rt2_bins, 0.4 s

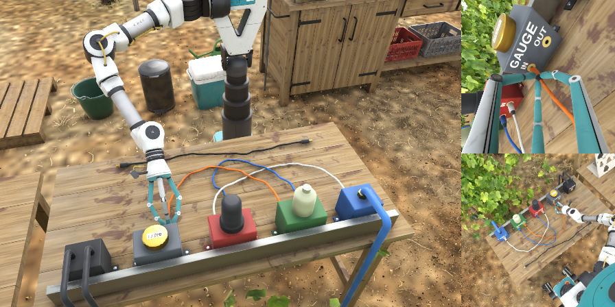R 735 -415 810, 80 3 -60, -60 -2 -80, 10, tips 0 -12 198, 9 6 199, -10 5 199. Base. Camera 1381 -362 1705, -70 16 -69, 24 97 -1

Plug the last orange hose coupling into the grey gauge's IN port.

0 130 128 129 128 128 128 255 128 128 128 128 128 128 128 128 128 128 128 128
